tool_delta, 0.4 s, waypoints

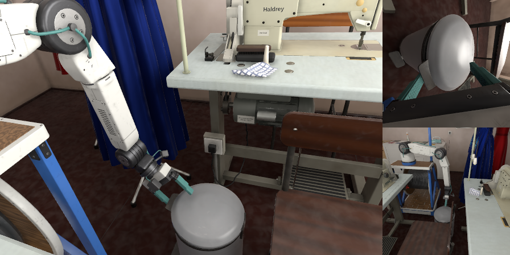R -107 678 575, 63 72 -28, 70 -69 -20, 110. Camera 1085, -5 56 82, 100 9 0

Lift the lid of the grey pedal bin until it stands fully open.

R496588457514483491500
